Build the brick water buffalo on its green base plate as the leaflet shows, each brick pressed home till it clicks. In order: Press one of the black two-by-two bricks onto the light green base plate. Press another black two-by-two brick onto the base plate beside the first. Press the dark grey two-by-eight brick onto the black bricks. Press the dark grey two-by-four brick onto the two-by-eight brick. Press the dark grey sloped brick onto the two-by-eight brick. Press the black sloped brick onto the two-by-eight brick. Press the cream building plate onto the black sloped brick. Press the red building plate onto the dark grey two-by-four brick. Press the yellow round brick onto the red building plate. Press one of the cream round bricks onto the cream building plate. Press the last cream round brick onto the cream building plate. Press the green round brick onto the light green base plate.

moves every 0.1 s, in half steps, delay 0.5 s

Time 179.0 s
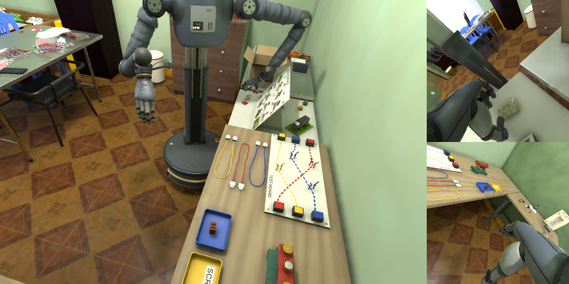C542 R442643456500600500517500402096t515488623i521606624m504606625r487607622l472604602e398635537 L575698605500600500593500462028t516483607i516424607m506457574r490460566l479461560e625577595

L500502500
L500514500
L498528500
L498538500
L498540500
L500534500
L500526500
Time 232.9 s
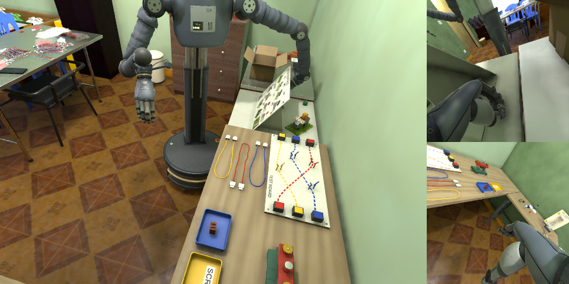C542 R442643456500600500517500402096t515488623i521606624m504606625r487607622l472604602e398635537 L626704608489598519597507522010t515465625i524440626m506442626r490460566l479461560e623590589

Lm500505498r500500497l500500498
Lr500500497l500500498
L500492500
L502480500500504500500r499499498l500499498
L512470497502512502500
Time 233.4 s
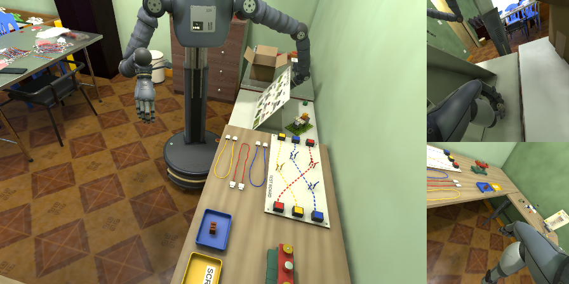C542 R442643456500600500517500402096t515488623i521606624m504606625r487607622l472604602e398635537 L626704608489598519597507522008t515464624i524440625m506443625r491460561l479460555e623590589

L523470492507520505500
L535468486509528505500r500499499l500499499
L540466482511534505500
L542462478510536503500
L542458474510538501500r500499499l500500499
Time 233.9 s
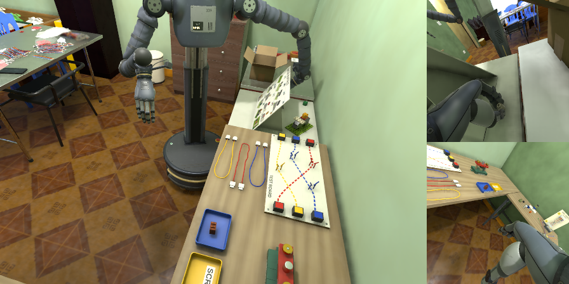C542 R442643456500600500517500402096t515488623i521606624m504606625r487607622l472604602e398635537 L627701608489598519598507520008t515464624i524440625m506443625r490460558l479459553e624588590

L539454472508538499500
L537450466508538497500
L536446458506536495500
L533440450503536494500
L528434443499536494500
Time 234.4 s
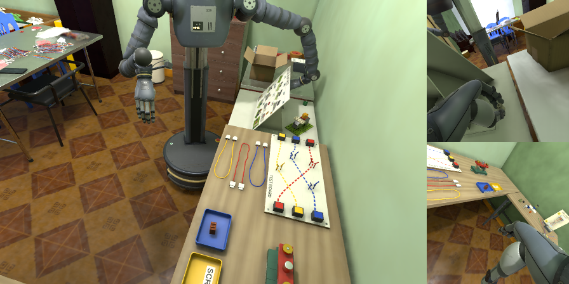C542 R442643456500600500517500402096t515488623i521606624m504606625r487607622l472604602e398635537 L636692604492595529599510493008t515464624i524440625m506443625r490459557l478458552e625583587

L521430433495532492500
L510430425491526493500
L500436418487522493500
L491444412485516495500
L483452409484508498500
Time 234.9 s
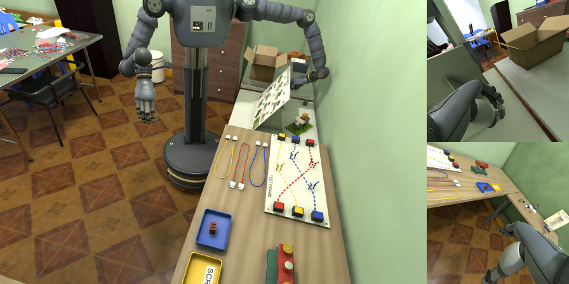C542 R442643456500600500517500402096t515488623i521606624m504606625r487607622l472604602e398635537 L647675591508594533590507457008t515464624i524440625m506443625r490458556l478458551e627572590

L474462406484502502500
L468472405486500503500
L466486401488498505500
L464502401491494507500
L464520403495494509500
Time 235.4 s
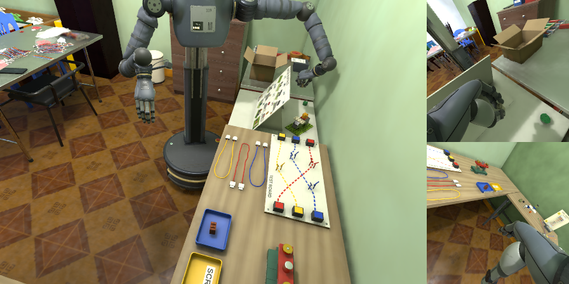C542 R442643456500600500517500402096t515488623i521606624m504606625r487607622l472604602e398635537 L647659568518596519582496442008t515464624i524440625m506443625r490458556l478458551e626567596

L465538409501496512500
L470558419505498514500
L479576432507502511500
L487584451507506509500t500489496r500499500
L491580473505510508500
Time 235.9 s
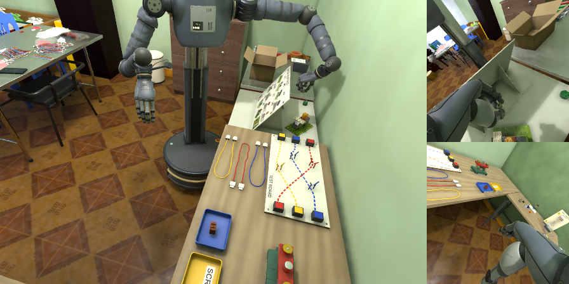C542 R442643456500600500517500402096t515488623i521606624m504606625r487607622l472604602e398635537 L639656545514598511583495445008t515464624i524440625m506443625r490458556l478458551e627569587

L497566490502510504500
L500546498
L500530500
L500518500
L500510500
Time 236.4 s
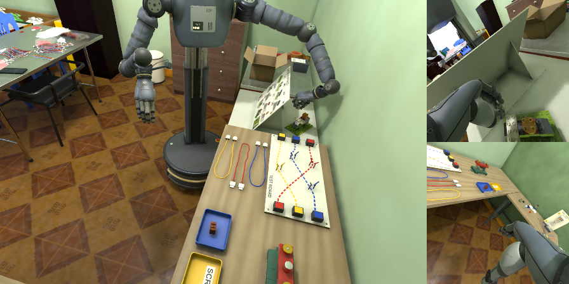C542 R442643456500600500517500402096t515488623i521606624m504606625r487607622l472604602e398635537 L632676526503599517582507443008t515464624i524440625m506442625r490457556l478458551e620586557

L500504500
hold
hold
hold
hold
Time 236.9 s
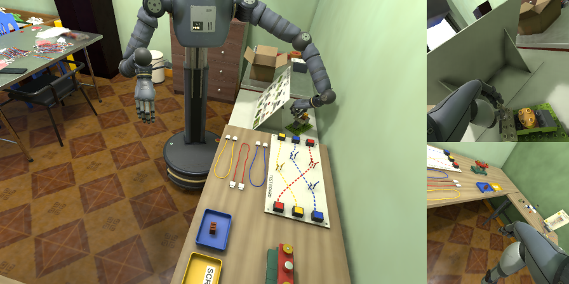C542 R442643456500600500517500402096t515488623i521606624m504606625r487607622l472604602e398635537 L632684526503599517580508441008t515464624i524440625m506442625r490457556l478458551e617592553

L502500498500500498500
L501500494498500498500
L501500494498500498500
L502502496
hold
L500502500
L498502500
L498504500
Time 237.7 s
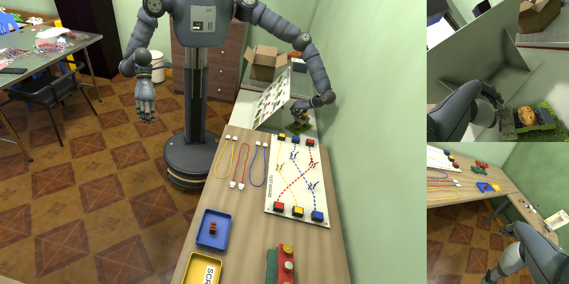C542 R442643456500600500517500402096t515488623i521606624m504606625r487607622l472604602e398635537 L632684525504599516580506441008t515464624i524440625m506442625r490457556l478458551e617592552

L498504500
L498504500
L498504500
L500506500
L500508500
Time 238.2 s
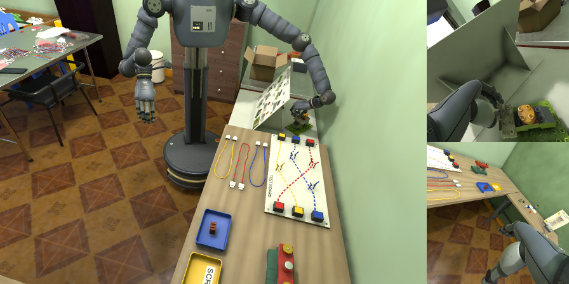C542 R442643456500600500517500402096t515488623i521606624m504606625r487607622l472604602e398635537 L632685525504599516580506441008t515464624i524440625m506442625r490457556l478458551e616593552

L500510502
L500512502t500490497i499506498
L500510500
hold
hold
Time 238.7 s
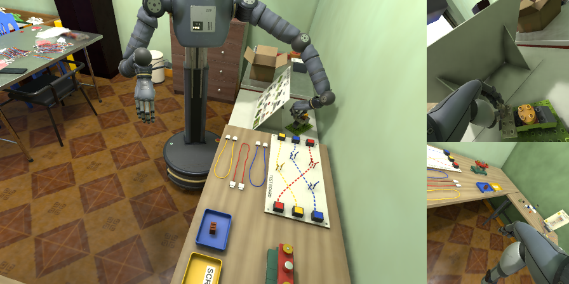C542 R441643456500600500517500402096t515488623i521606624m504606625r487607622l472604602e398635537 L632686525504599516580506441008t515464624i524440625m506443625r490457556l478458551e616593551

L500512502
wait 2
L500506502
L500502502t500493498i499505498m500504498
Lt500498500i500502500m500501500
Lt500501500i500499500m500499500
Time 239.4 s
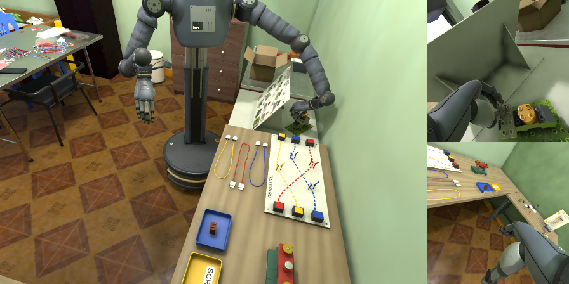C542 R441643456500600500517500402096t515488623i521606624m504606625r487607622l472604602e398635537 L632686525505599515581505441007t515463624i524440625m506442625r490457556l478458551e615594551

Lt500502500i500498500m500498500
Lt500503500i500497500m500497500
L500502500t500503500i500497500m500497500
Lt500504500
Li500501500
Lt500504501i500501500
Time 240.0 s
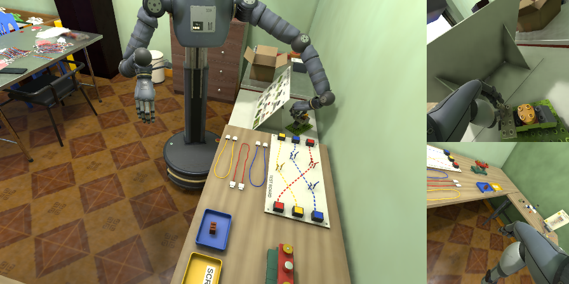C542 R442643456500600500517500402096t515488623i521606624m504606625r487607622l472604602e398635537 L632686525504599515580506441009t515464624i524439625m506442625r490457556l478458551e616594551

hold
Lt500504501
hold
Lt500504501
L502500500
L502490500t500504501
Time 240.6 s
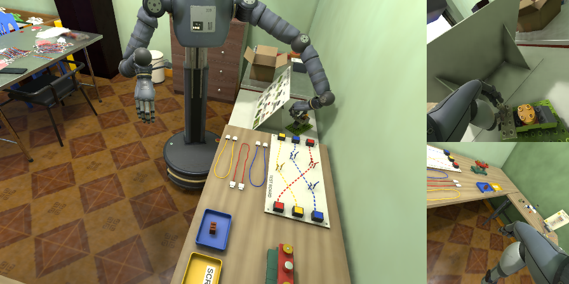C542 R442643456500600500517500402096t515488623i521606624m504606625r487607622l472604602e398635537 L632686525504599516580506441014t515467623i524437625m506438625r490457556l478458551e615594551

L500480500e511476505
L500472500t500501500m500498500r500502502l500501501e513470509
L500470502t500496500i500504500m500504500r500503510l501503509e514476515
L498478504t500495500i500505500m500505500
L494488505500500500500
L494494505t500496500i499505500m500505500
L494498505t500496500i499505500m500505500
L496502504t500496500i500505500m500505500
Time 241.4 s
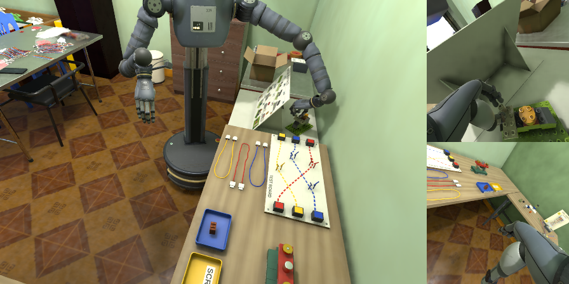C542 R442643456500600500517500402096t515488623i521606624m504606625r487607622l472604602e398635537 L632682525504599516580506441018t515470624i524437625m506437625r490458557l478459552e618589553

L496506504t500496500i500505500m500505500
L498506502t500496500i500504500
L500506500t500496500
L500506500t500499500
L500508500t500495498i499504499m500503498r500500499l500499499
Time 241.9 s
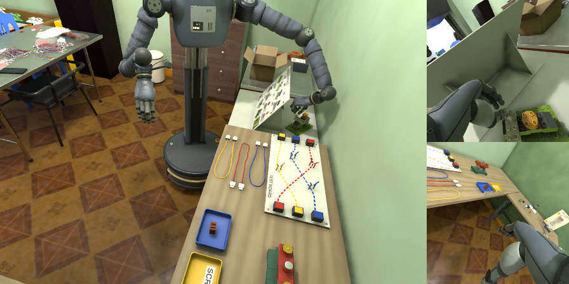C542 R442643456500600500517500402096t515488623i521606624m504606625r487607622l472604602e398635537 L631680526505599516580506441005t515464624i524444626m506445626r490460566l479461560e620587556

L500508500t501489496i498506498m500505497r500500497l500500498
L500508498t501487495i498507497m499507496l501500497
L502508498t501489496m499507497r500500497l501500497
L502510500t501488496r500500497
Lt501487495i498507497m500507497r500500497l500500498
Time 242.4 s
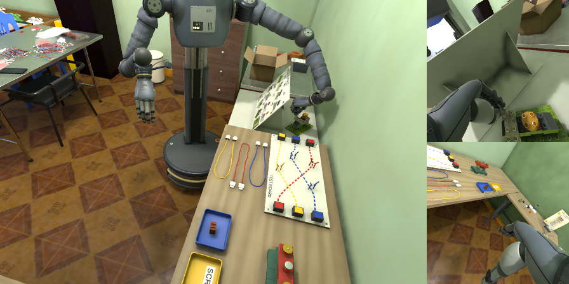C542 R442643456500600500517500402096t515488623i521606624m504606625r487607622l472604602e398635537 L631681526505599516580506441000t515460625i524449626m506449626r490460566l479461560e619588555

Lt501486495r500500497l500500498
L498502502i498508497r500500497l500499498
L496498504l500500498
L498490504t500494497i499502499m500500498r500500501l501500500
L500484502t500508500i501490501m500489500l501501502
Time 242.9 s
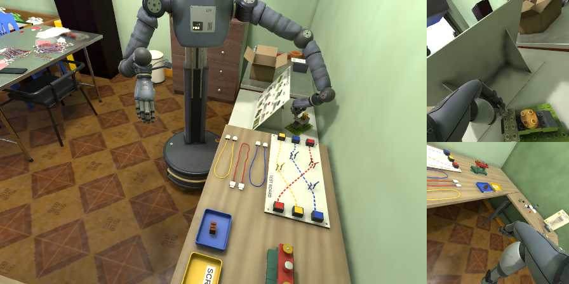C542 R441643456500600500517500402096t515488623i521606624m504606625r487607622l472604602e398635537 L631682526505599515580505441000t516458624i523450625m505452625r490460562l479461556e618589554

L500482500t499517501i501482500m501481501r499499505l500500506
L498484500t499518501i501486500m500484501l500500505
L500488500t500512501i500489500m500489501r500500504
L500494500m500495500r500500502
L500498500r500500502l500500501
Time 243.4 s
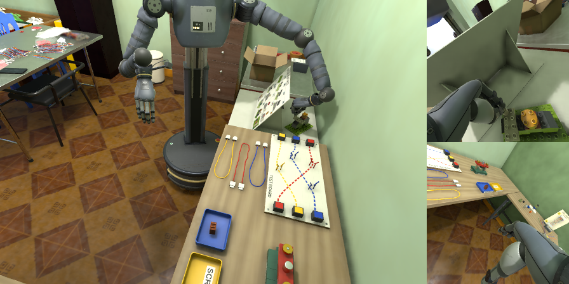C542 R442643456500600500517500402096t515488623i521606624m504606625r487607622l472604602e398635537 L631681526505599516580506441000t515458623i523449625m506450625r491460559l479461554e620587556

L500498500
hold
hold
L500492500500506500500
L500486498500512500500
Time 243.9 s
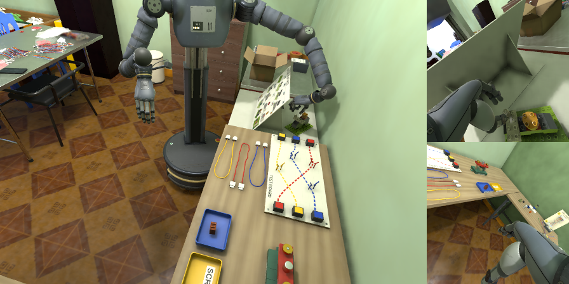C542 R442643456500600500517500402096t515488623i521606624m504606625r487607622l472604602e398635537 L631678526505599516580506441030t515476625i524431626m507431626r490460565l479461559e620586557

L501490492498524502500
L505500487498536504500t500496500i500503500m500503500
L504508481500544504500t500494499i499504499m500503499
L506512477500550504500t500497500i500502500m500503500
L507516471500552504500
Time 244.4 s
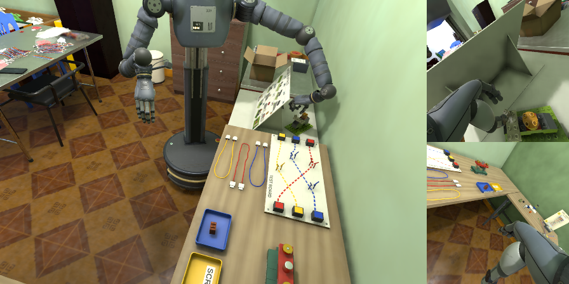C542 R442643456500600500517500402096t515488623i521606624m504606625r487607622l472604602e398635537 L631677526505599515579506439030t515476625i524431626m507431625r490460566l479461560e621585557

L509518467498550504500
L510520461498550504500
L514522458498552504500
L514522456498552504500
L516520456500550504500
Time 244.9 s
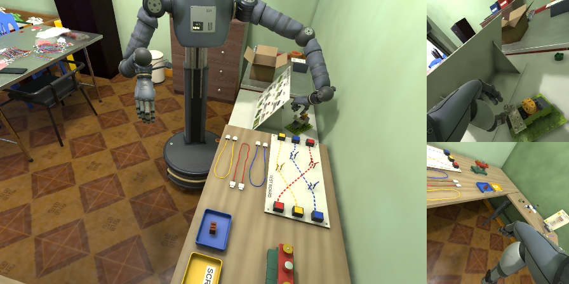C542 R442643456500600500517500402096t515488623i521606624m504606625r487607622l472604602e398635537 L632678522506599513551508414023t515472624i524434626m507434625r490460566l479461560e617587550

L518518456500550504500
L520518458498552504500
L518516464498552504500
L517512466498550504500
L517510470500550504500
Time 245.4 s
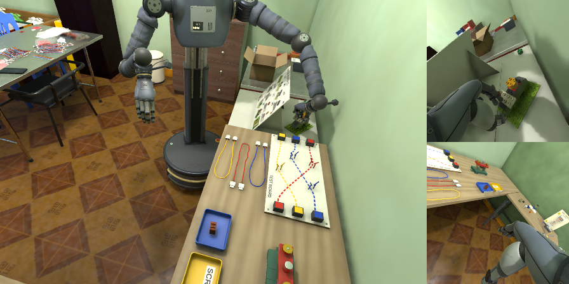C542 R442643456500600500517500402096t515488623i521606624m504606625r487607622l472604602e398635537 L635683512507599509510508401024t515472625i524434626m507434625r490460566l479461560e611590541

L517510472500552504500
L515508474500552504500
L516506478500550502500
L516506480502550502500e508484503
L514506482502550502500
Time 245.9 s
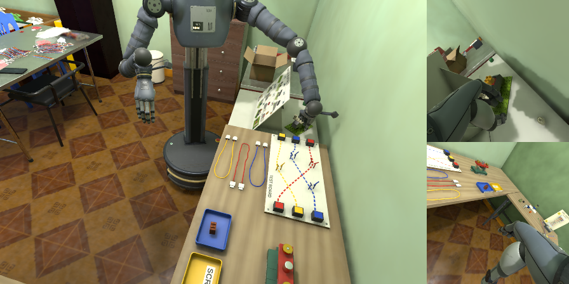C542 R442643456500600500517500402096t515488623i521606624m504606625r487607622l472604602e398635537 L640687501506600506464507407024t515472625i524434626m507434625r490460566l479461560e606593534

L512506483502550502500
L512506485502550502500
L511506487504552502500
L511504489504552502500
L509504489502550502500e519492524
